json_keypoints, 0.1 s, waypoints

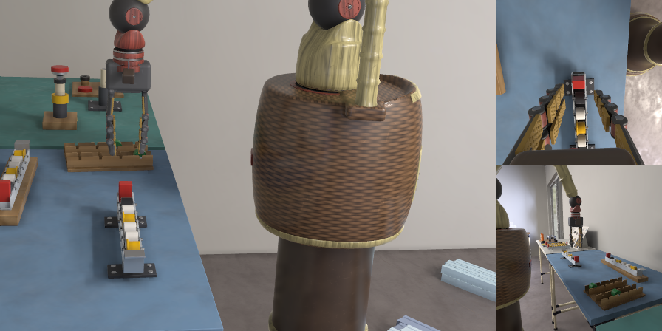R 475 183 171, 0 0 -100, -98 -20 0, 48. Camera 229 1807 668, -1 -95 -31, -100 -1 7
{"arm": {"points": [474.5, 183.4, 291.3, 507.8, 190.0, 171.3, 441.3, 176.5, 171.3]}}

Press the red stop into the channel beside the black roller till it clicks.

{"done": true}
